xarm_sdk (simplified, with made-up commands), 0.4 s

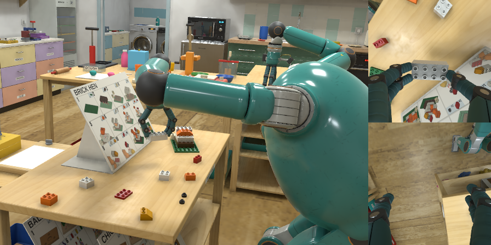R 248 -462 945, 0 0 -100, 0 100 0, 126, tips 0 -75 146, 12 74 147, -12 74 147. L 520 79 834, 0 0 -100, 65 76 0, 58, tips 0 37 145, 12 -37 146, -12 -37 146. Base. Camera -54 1261 1251, 36 -89 -28, -92 -39 5
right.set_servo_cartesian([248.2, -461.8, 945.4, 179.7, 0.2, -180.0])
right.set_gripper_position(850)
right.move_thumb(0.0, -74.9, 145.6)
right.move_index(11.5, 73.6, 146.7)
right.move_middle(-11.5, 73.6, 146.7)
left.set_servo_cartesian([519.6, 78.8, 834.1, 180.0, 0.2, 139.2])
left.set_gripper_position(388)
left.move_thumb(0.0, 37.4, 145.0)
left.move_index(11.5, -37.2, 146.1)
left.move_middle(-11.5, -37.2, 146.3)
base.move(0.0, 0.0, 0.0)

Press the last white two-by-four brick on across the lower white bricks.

right.set_servo_cartesian([248.0, -461.5, 943.5, 179.7, 0.2, -180.0])
left.set_servo_cartesian([502.8, -33.4, 829.7, 180.3, 0.6, 128.5])
left.set_gripper_position(287)
left.move_thumb(0.0, 12.1, 138.2)
left.move_index(11.5, -16.4, 142.1)
left.move_middle(-11.5, -17.4, 142.3)
base.move(0.1, 0.1, 0.0)
